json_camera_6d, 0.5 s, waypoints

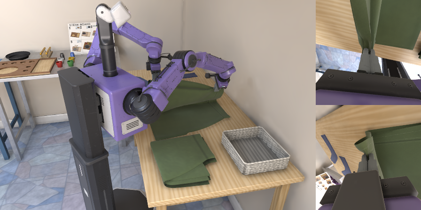R 355 -99 1546, -7 45 89, 14 89 -44, 6. L -16 -135 1421, 0 78 62, 15 61 -78, 4. Base. Camera 815, -2 -87 -49
{"right": {"position": [0.355, -0.099, 1.546], "rotation": [0.987, -0.096, 0.128, 0.143, 0.886, -0.440], "gripper": 0.006}, "left": {"position": [-0.016, -0.135, 1.421], "rotation": [0.989, -0.093, 0.117, 0.149, 0.613, -0.775], "gripper": 0.004}, "base": [0.000, 0.000, 0.000]}

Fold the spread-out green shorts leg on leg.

{"right": {"position": [0.337, -0.118, 1.583], "rotation": [0.975, -0.127, 0.181, 0.195, 0.883, -0.427], "gripper": 0.006}, "left": {"position": [-0.029, -0.143, 1.437], "rotation": [0.977, -0.124, 0.172, 0.212, 0.607, -0.766], "gripper": 0.005}, "base": [-0.005, 0.000, -0.045]}
